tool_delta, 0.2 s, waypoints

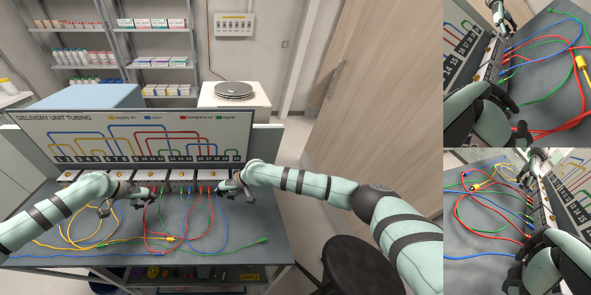R 14 574 376, -4 100 1, -96 -4 29, 6, tips 14 26 90, 15 53 91, 6 36 62. L -288 575 343, 0 100 -1, -86 0 -51, 6, tips 15 -26 91, 15 -53 92, 6 -36 62. Base. Head 0 38. Camera 641, 0 64 77, 100 0 0

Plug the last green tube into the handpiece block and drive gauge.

R513475499500500515499t500500500i500499500m500500500 L507527500500500483499t500500500i500499500m500500499 B500500500 E500499
